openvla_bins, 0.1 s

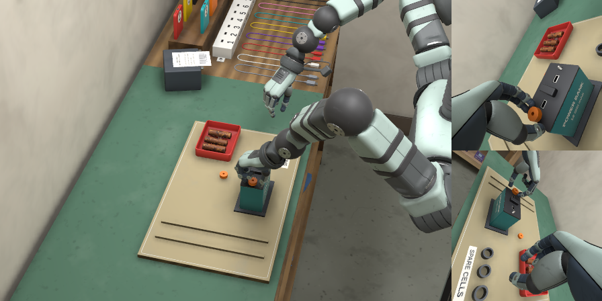R 138 -104 1988, -1 75 66, -75 43 -50, 13, tips 12 22 104, 13 57 106, 6 37 62, -8 34 55. L 68 72 1835, -1 74 67, 83 38 -40, 27, tips 12 -19 104, 20 -59 105, 6 -59 105, -8 -34 55. Base. Camera 2236, 2 -75 -66

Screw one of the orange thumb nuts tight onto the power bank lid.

128 128 128 128 128 128 38 128 128 128 128 128 128 128 128 128 128 128 128 128 128 128 129 99 101 87 128 128 128 128 128 128 128 128 128 128 128 128 128 128 128
